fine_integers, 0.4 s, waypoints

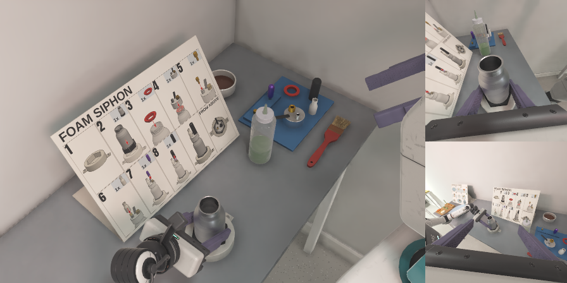R 320 -194 389, 52 68 -52, 62 -71 -32, 128. L 443 70 61, 21 -77 -61, -97 -26 0, 68. Base. Camera 77 333 909, 51 -37 -78, -60 -80 -1
31972,-19428,38911,-22308,-6178,-10393,12800,44298,7036,6074,19160,-14713,9483,6752,0,0,0

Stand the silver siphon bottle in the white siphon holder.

31976,-19410,38922,-22309,-6178,-10391,12800,44253,7019,5937,19161,-14696,9448,8553,-70,0,3
